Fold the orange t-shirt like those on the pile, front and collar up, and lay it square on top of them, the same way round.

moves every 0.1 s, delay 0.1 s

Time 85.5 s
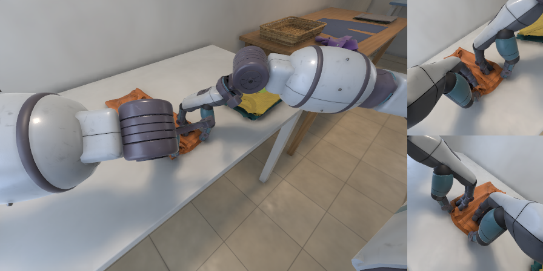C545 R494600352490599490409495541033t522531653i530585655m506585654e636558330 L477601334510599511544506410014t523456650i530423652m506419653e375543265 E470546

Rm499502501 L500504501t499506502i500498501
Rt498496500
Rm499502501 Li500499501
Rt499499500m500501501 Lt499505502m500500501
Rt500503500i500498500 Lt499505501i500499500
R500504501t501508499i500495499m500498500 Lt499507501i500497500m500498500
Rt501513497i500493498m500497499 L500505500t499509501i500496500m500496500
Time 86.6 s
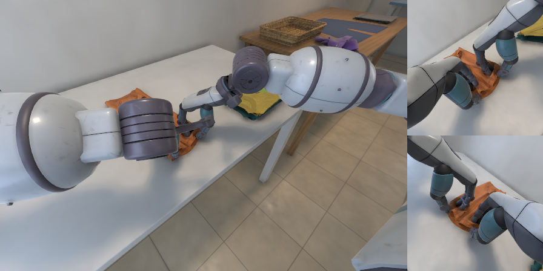C545 R493600353490599490409495541018t522542651i530578653m506582653e636558330 L477601335510599511544506410026t522463652i530416655m506417654e375543265 E470546

R500504501t499498501i500501500 Lt499508502
Rt499497501 Lt499508502m500499501
Ri500501501 Lt499506502i500502500
R501505500 L499504500t500501500
Rt499497501i500501501 Lt500496499i500505499m500502500
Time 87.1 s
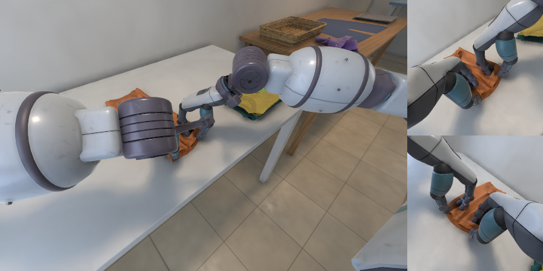C545 R493600353490599490409495541020t522539652i530579654m506581653e635558330 L477600335510599511544505410027t522465653i530418655m506417654e375543265 E470546

R501504501t499495501i500502500 Lt500493498i500506498m500503499
Rt499497501i500501500m500501501
R500505501t500497501m500500501 L500504501t500492498i500504499m500503499
Rt500499500m500501501 L500504501i500503500
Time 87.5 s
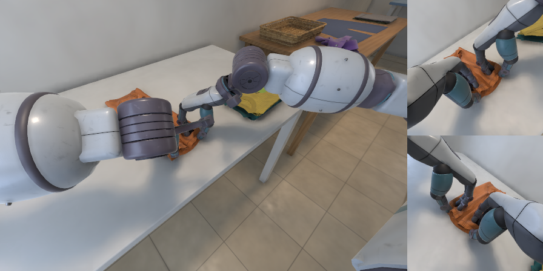C545 R493600353490599490409495541022t522538653i530581654m506581653e635558330 L477601335510599511544505410017t522459651i530424653m506419654e375543265 E470546

Rt500503499i500497499
R501504501t500507498i500495499m500499500 Lt500499500
L500504501t500502501i500499500
Rt500505499i500497499 Lt499503502m500501501
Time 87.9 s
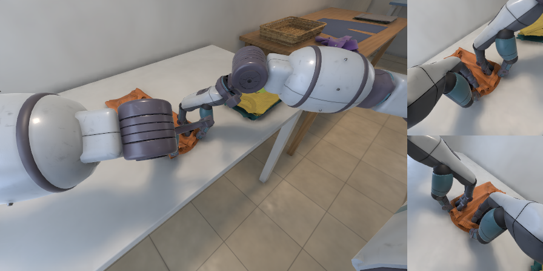C545 R493600353490599490409495541016t522542652i530577654m506580653e635558330 L477601335510599511544506410011t522455651i530426653m506420653e375544265 E470546

Rt500502500 L500504500t499504502i500498501m500500501
R501505500
Rt500505499i499497500m500498500 Lm500500501
R500504501t501506498i499496499m500497500 L500505500t499503501i500501500m500501501
Rt501511497i500493498m500496500 L499505500t499502500
Rm500496500 L499505501t499501500i500502500m500501500
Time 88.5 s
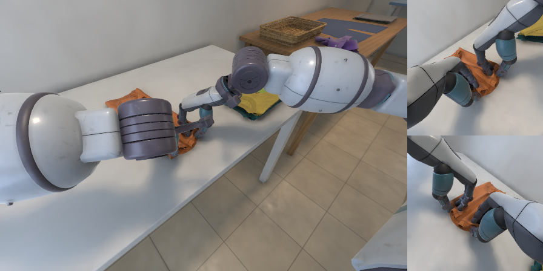C545 R493600353490599490409495541011t522546651i530574653m506580653e635558330 L477601335510599511544506410013t522456652i530424654m506421654e375544265 E470546

R501505501t501511497i500492498m500496500 Lt500497499i500504499m500502499
Rt501511496m500495499 L499504500t500493498i500506498m500503499
R500504501t501513495i499490497m500495499 Lt501487496i500509497m500505499
R500504502m500495499 L499504501t501485495i500509497m500506499
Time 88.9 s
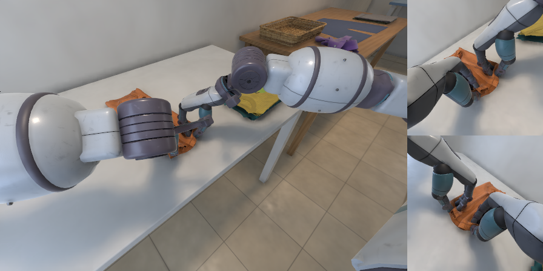C545 R493600353490599490409495541004t523550650i530572653m506577653e635558330 L477601335510599511544506410010t523455651i530428654m506423653e374544265 E470546

Rt501515494i500489496m500495499 Lt501483494i500511496m500506498
L499504501
R501505501t501514495 Lt501486495m500504499
Ri500490497 Lt500488496i499510497
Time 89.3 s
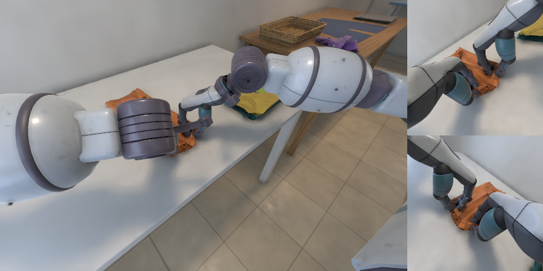C545 R493600354490599490409495541003t523550651i530572653m506575652e635559330 L476601335510599511544506410001t523450650i530430653m506427652e374544265 E470546

R501504501t501512496 L500505500t500490497i499508498m500503500
Rt501513496i499490497 Lt500491497
R501505501t501517493i499487495m500495499
R500505501t501518493m500494499 L499505500
R500505502t502522490i499484493m500493498 L499504501t500487495i499511496m500504499
Rt502524490i499483493m500492498 L499505501t501486495m500505499
R501504502t502526489i500481493 Lt502478491i499516494m501507498
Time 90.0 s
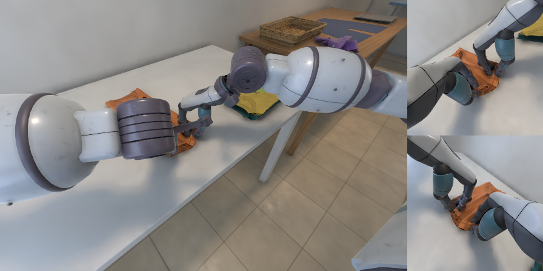C545 R492601354490599490409495541002t523550651i530571653m506574652e634559330 L476601336510599512544506410001t523450651i530430654m506428653e374544265 E470546

R501504502t503526488m500492497 Lt502477490i500517493m501507497
R500505502t503527488i500480492m500491497 L498505501t503474488i500520492m501508497
R500505502 Lt503473488m500508497
hold
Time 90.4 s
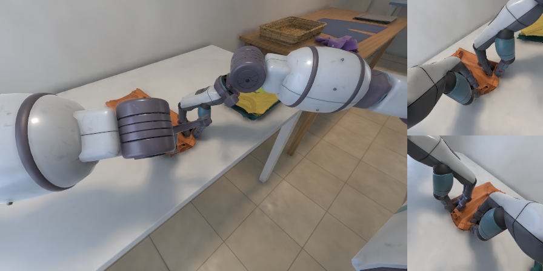C545 R492600354490599490409495541002t523550651i531571654m506573652e634559331 L476601336510599511544506410000t523450651i530430654m506430652e374544265 E470546

Rt502528487 Li499520491m500508497
Ri498480491m500491497 Lt502472487i499521491
hold
R501504502
hold
R501505502 Lm500508497
Li498521491
hold
Lt502471487
Lm501508497
hold
Li497522491
R501504502 L499504500
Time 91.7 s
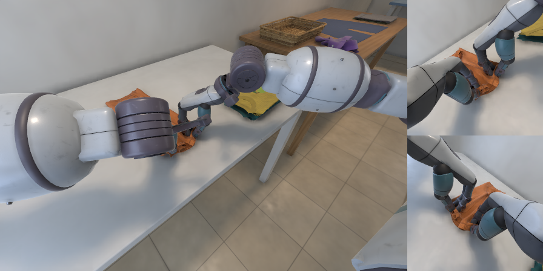C545 R492600354490599490409495540001t523550651i530571654m505572652e634559331 L476601336510599512544506410000t523449651i531431654m506432653e374544264 E470546

R501502502499501499500 L499503501i500522490
R501499502 L498500501498500500500t506470487i504523490m501508496
R500495502499501498500 L498495501498499499500
R500490503499502498500t503529487 L497490502498499499500m500509496
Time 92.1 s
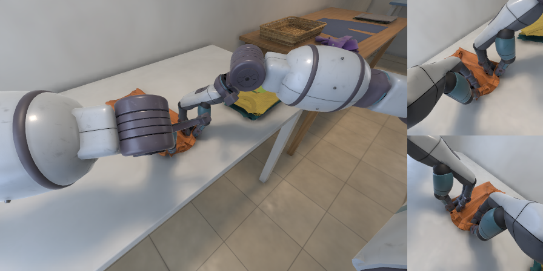C545 R492600354491599489409496541001t523550651i530571654m505572653e634559331 L476600336510599510544504410000t522449652i533432654m506432653e374544264 E470546

R499486503499502498500 L496486503497499499500
R499483503499501498500i499479491 L495483503497499499500
R498481504499501498500 L494481503497499499500t504471486e498486498
R496481506499502498500 L493481505e497485497
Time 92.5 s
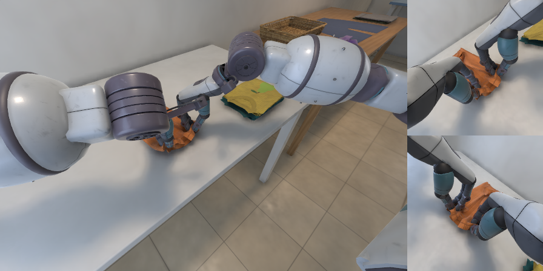C545 R492594355493599488410499543001t522550651i528571654m505572653e632558332 L474594337512599507545501411000t522448652i533432654m505433653e374541264 E470546

R494482507 L492481506499499500500e497487497
R493482509500501500500 L491482507500498500500e496489496
R492483510500502500500 L490483507500498500500
R491483510 L490483507500498500500
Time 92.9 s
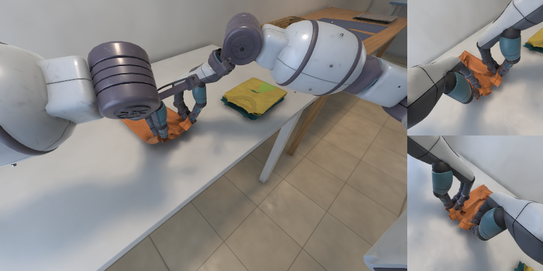C545 R490586358494599487411500545001t522550651i527571654m505571653e628558336 L471586339512599506547499412000t522448652i533432654m505433653e372536262 E470546

R490484510500501499500 L489484508
R491485511500501499500 L489485509499499499500
R490486511499501499500 L488486509
R490486512499501499500 L488486510499499499500
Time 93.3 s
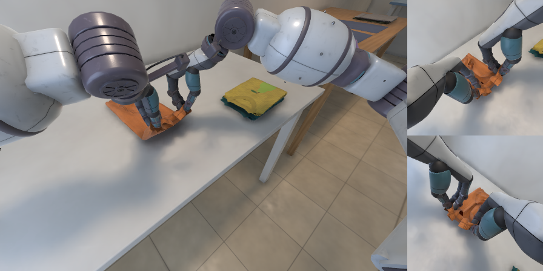C545 R486579362495599487412502547001t522550651i527571654m505571653e621558340 L467580343513599505549498413000t522448652i533432654m505433653e371532261 E470546

R489486511499501498500 L487486510499499499500e497491495
R488488512 L487488510499499499500e497491495
R488489511499500499500 L487489510499500499500
R490491510499500499500 L490491509499500499500
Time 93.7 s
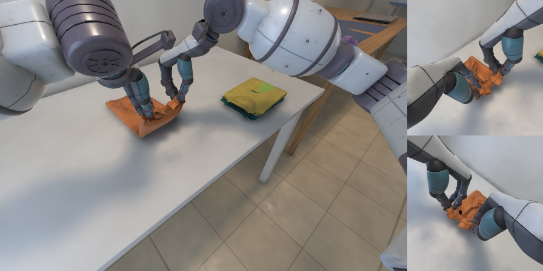C545 R481574367496599485412504548001t522550651i527571654m505571653e613558345 L461574347515599504549496413000t522448652i533432654m505433653e370529259 E470546

R492493509 L491493508
R495496506 L494495506499499500500
R497497504 L495497504
R499498502
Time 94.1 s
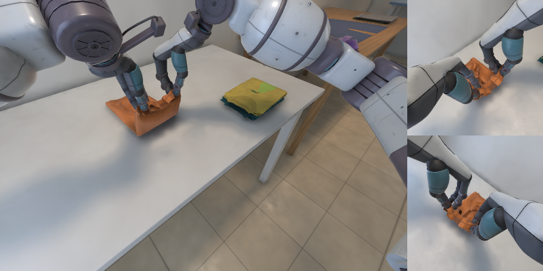C545 R478571370497599484412505548001t522550651i527571654m505571653e608558348 L458571350516599503550495414000t522448652i533432654m505433653e369528258 E470546

L499500500500500500500
hold
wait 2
R500499501 L499501500
R499499502500500499500 L498500501
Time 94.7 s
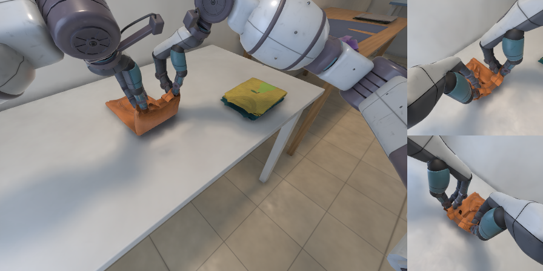C545 R477571370497599484412505548001t522550651i527571654m505571653e607558348 L458571350516599503550495413000t522448652i533432654m505433653e369528258 E470546

R497498503 L497499502
R495497504499500499500e494496504 L495498504499500499500
R494496505 L493497505
R492494507499500499500 L492496507499500499500
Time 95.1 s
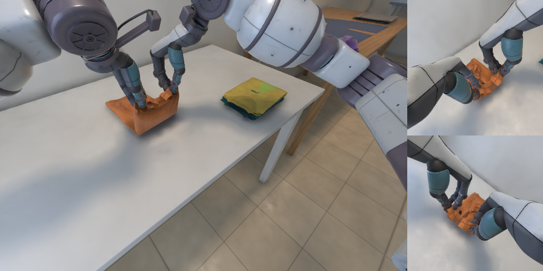C545 R476570371498599483412507548001t522550651i527571654m505571653e605557349 L457570352517599502550494413000t522448652i533432654m505434653e369528257 E470546

R490494508 L491494509499500499500
R489493510499500499500 L489494510499500499500e499496498
R487493511499500498500 L487494512499500499500e499496498
R485493512499500498500 L485494513499500499500e499497498
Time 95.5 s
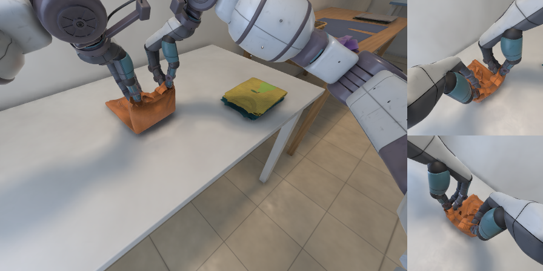C545 R472567374499598482412508547001t522550651i527571654m505571653e599556352 L453568355518598501549492413000t522448652i533432654m505434653e369527257 E470546

R483494513499500498500 L484494514498500498500e499498498
R483495514499500498500 L483495515498500498500
R483496515498500498500 L483496516499500498500
R483498515 L484499516499500498500
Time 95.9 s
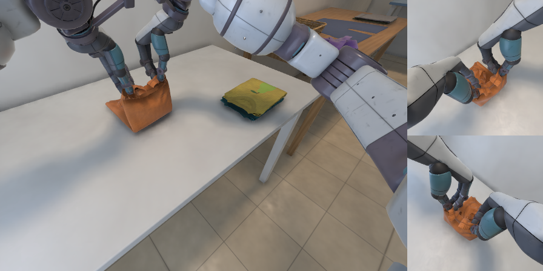C545 R465565380502598479413512547001t522550651i527571654m505571653e590555355 L446566361521598498549488414000t522448652i533432654m505434653e368527256 E470546

R483499515499500498500 L484500516498500498500
R483501515498500498500 L483501515498500498500
R483503515498500498500 L483503515498500498500
R483504516498500498500 L482504516498500498500
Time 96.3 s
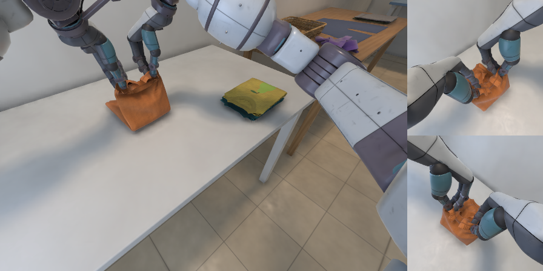C545 R458565386505597476413516546001t522550651i527571654m505571653e579554358 L439566368524597495548484414000t522448652i533433654m505434653e369529257 E470546

R483504516499500498500 L483505516498500498500e502501503
R483505516498500498500 L483506516498499498500
R483507516498501497500 L483506515498499498500
R484508516498501497500 L483507515498500498500
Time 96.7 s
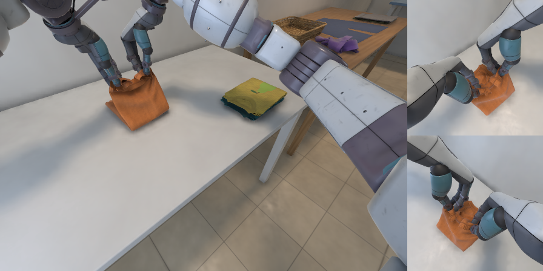C545 R451566392508596473413520546001t522550651i527571654m505571653e569553359 L433567373527596492548480415000t522448652i533433654m505434653e370530258 E470546

R484508515499500498500e477494503 L484508515498500498500
R484508515499500498500 L485509514498500498500
R485509514498500498500m501491497 L485510514498500498500
R486511514498500497500 L485511513498500497500
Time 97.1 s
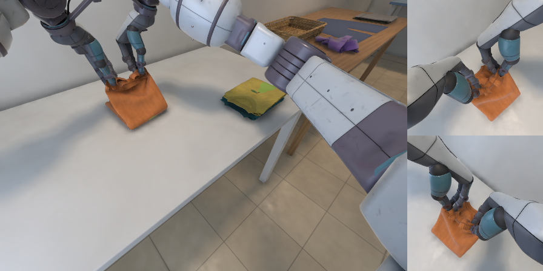C545 R444570399512594469415526545001t522550651i527571654m505571653e559551360 L426571380530595488547475415000t522448652i533433654m505434653e371532261 E470546

R486513514498500497500 L485513513498500497500e504505505
R486514513498500497500t504530487 L485514513498500498500e505504507
R486515513498500498500 L487515513498500498500e506506508
R487516512498500498500i502478492 L488517512497499497500e506509507
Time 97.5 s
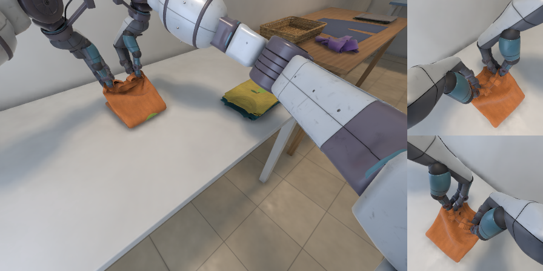C545 R438575404516592465416531544001t522550652i527571654m505570653e548550360 L420576385534593485546470416000t522448652i533433654m505434653e373535263 E470546

R488516511498500497500i502478491 L488516511498499497500
R490516510498500497500m501491496 L489515509498500498500
R491514508498500498500t503531486i498478491m501490496 L490513508498500498500
R493513507499500498500 L492513507498500498500
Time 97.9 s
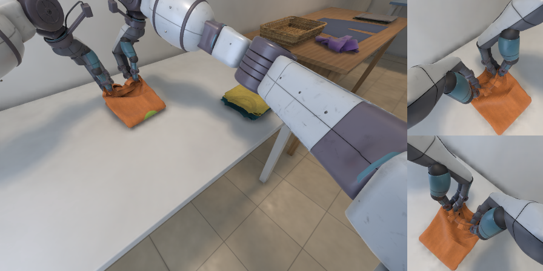C545 R434582408519590462417536543000t523549652i531570654m506570653e538550359 L415582389538591482545465418000t522448651i533433654m505434653e376538266 E470546

R494512506499500498500 L494513506498500499500
R495511505499500498500t504532486 L495511505499500499500
R496508504 L496508503499500499500
R497506503500500499500t505533485i504477490 L497506502
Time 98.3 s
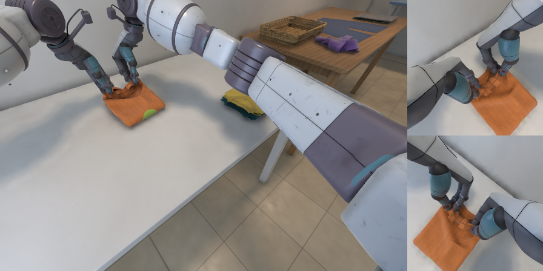C545 R431587410522589460418539542000t521549652i525570654m506569653e531550357 L413587392540589479544462419000t522448651i533432654m505434653e378541268 E470546

R498504502m501491496 L498504501
L498503501
R500501501500500500500i491484493m500490495
hold
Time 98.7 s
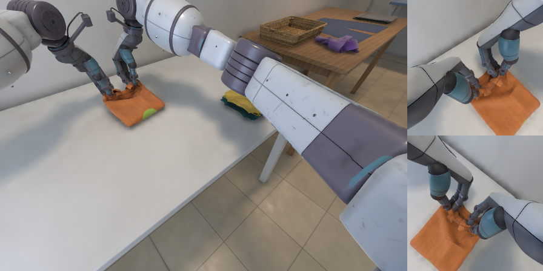C545 R431588411522589460418540542000t522551652i539563652m506570654e529550357 L412589392540589479543461419000t522448651i533433654m505434653e378542269 E470546

hold
Rt507531486i497481491
Rm502489495
R500500500
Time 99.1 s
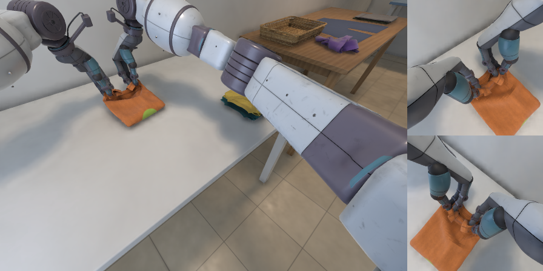C545 R430588411522589460418540542000t518551652i533565654m505570654e529550357 L412589392540589479543461419000t522448651i533433654m505434653e379542269 E470546

Ri492486493
Rm501488495
hold
Ri495484492
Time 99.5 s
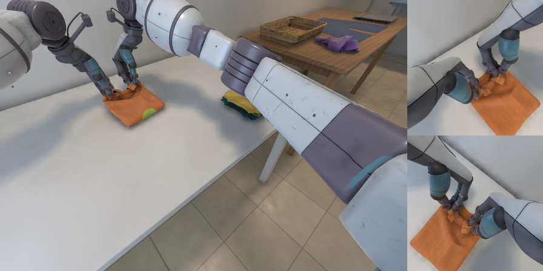C545 R430588411522589460418540542000t517553651i534563653m505571655e529550357 L412589392540589479544461419000t522448651i533433654m505434653e379542269 E470546

Ri495483492
hold
hold
Rt512530487i501480491m502485493
hold
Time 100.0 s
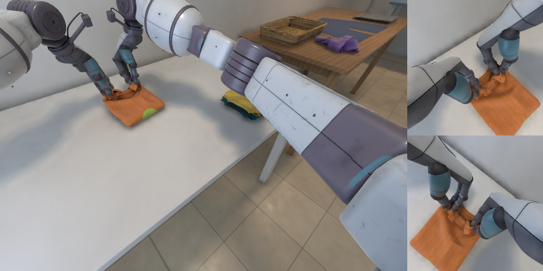C545 R430588411522589460418540542000t512553651i527566654m505573656e529550357 L412589392540589479544461419000t522448651i533433654m505434653e378542269 E470546

hold
hold
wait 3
R500500501501500501500
R500501501502500502500t510522491i498487494m500487494 L500501501501500501500t502479491i496516493m501505498
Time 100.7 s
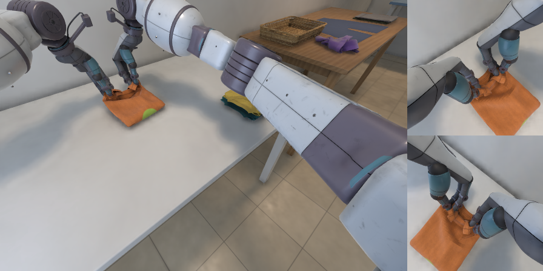C545 R430588411522589460418540542000t514553651i531564654m506573656e529550357 L412589392540589479544461419000t522448651i533433654m505434653e378542269 E470546

R500501501502500502500t508506498i498497498m500492497 L500502502502500502500t500495498i497505498m501500500
R499502501503500503500t507493502i499506501m500498499 L500502502503500503500t500506501i498498500m500496501
R498502502504500504500i500505501m501496498 L499502502504499504500t500507502i498497500m500496501
R499502502504500504500t507492501i500508501m500500498 L499502502504499504500t501509502i498495500m500495501
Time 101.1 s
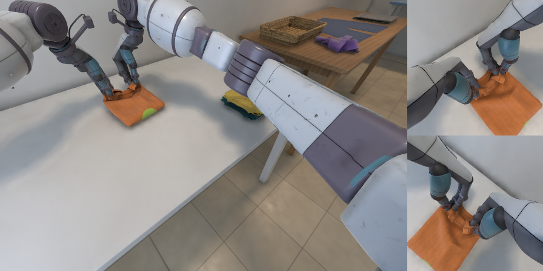C545 R430589412519591463417535543000t516550652i530566654m506572656e532552357 L412590393538591481544464418000t521450652i531431654m506431654e378542269 E470546

R499501502504500505500t504495501i500504501m500500499 L500502502504500504500t500506501i499497500m500497501e496496495
R499502501504500505500t501495500i500504500m500504500 L499501503504500504500t500504500i500497500m500497500
R499503501504500505500t499499500i500501500 L499501503504500505500t500501500
R499502501504500505500t498497500i500503500m500505501e513504502 L500502502505500505500t500502500i500497500m500497500
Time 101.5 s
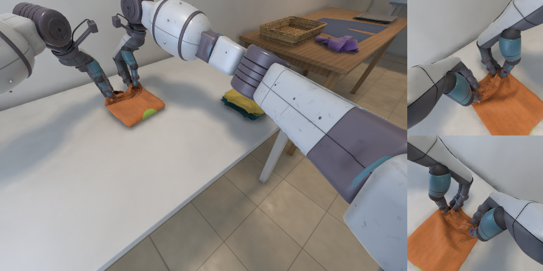C545 R429590413513594468415527545010t523542653i530573655m506571654e537555358 L411591394533594487547472416011t521458653i529427654m506427654e377541267 E470546

R499502502504500505500t499499500i500501500m500502501 L500502502505500504500
R498501500505500505500t500496500i500504500m500504500 L500501501505500504500t500504500i500496500m500496500
R499502500505500504500t500499500i500501500m500501500 L499501501504500505500t500502500i500499500m500499500
R499502500505500505500t500496500i500504500m500504500 L499502501504500505500t500504500i500496500m500496500
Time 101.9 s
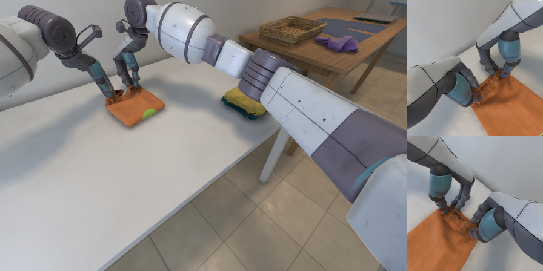C545 R428591414507596474413519546015t522540653i530576655m506576655e542557358 L411591395526596493548481415016t521460653i529424654m506424654e375542266 E470546

R499502500504500505500t500499500i500501500m500501500 L500502502505500505500t500502500i500498500m500498500
R499502501504500505500t500496500i500504500m500504500 L500502502505500504500t500504500i500496500m500496500
R498501501504500505500t500499500i500501500m500501500 L499501502505500504500t500501500i500499500m500499500
R498501500504500504500t500496500i500504500m500504500 L499501502504500504500t500503500i500497500m500497500
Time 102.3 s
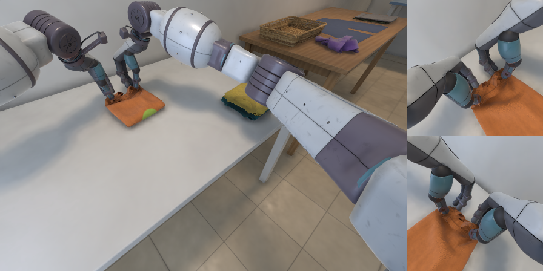C545 R428591414500598481412510547021t521537653i530579655m506579655e547560358 L410592396519598500550490414023t521464653i530420654m506420654e374542264 E470546

R498500501504500504500 L498501502504500504500
R497500503504500504500i500502500 L497501502503500504500
R497501503503500503500 L497501502503500503500
R496501503503500503500 L497500503503500503500
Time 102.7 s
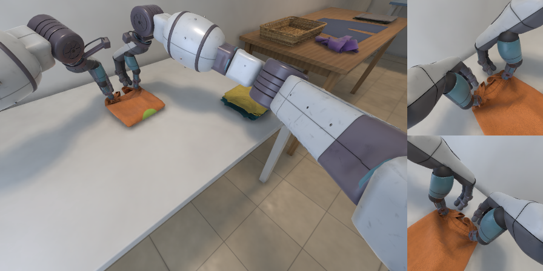C545 R426592415495599487412502548029t521533653i530583655m506583655e550563358 L409593397514599505550498413029t521467653i530417654m506417654e373542263 E470546

R497501503503500503500t500499500 L496501504503500503500
R497501503503500504500 L496501504503500503500
R497500504503500504500 L497501503503500503500
R496500504503500503500 L497500503503500503500
